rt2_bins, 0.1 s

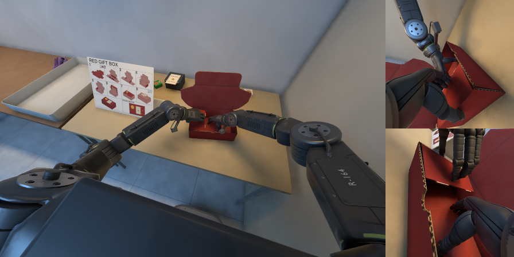R 593 26 794, 2 0 -100, 57 82 1, 81, tips 13 -11 103, 18 89 104, 3 90 105, -10 90 102, -24 88 86. L 561 136 860, 44 6 -90, -30 95 -9, 63, tips 13 -3 104, 18 -81 105, 3 -76 105, -10 -76 102, -22 -75 92. Base. Head 16 54. Camera 119 21 1423, 56 16 -81, 28 -96 0

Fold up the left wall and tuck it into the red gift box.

0 128 128 128 128 128 128 26 128 128 128 128 128 128 128 128 128 128 128 128 128 128 128 128 128 128 128 127 127 66 128 128 128 128 129 128 128 128 128 128 128 128 128 128 128 128 128 128 128 128
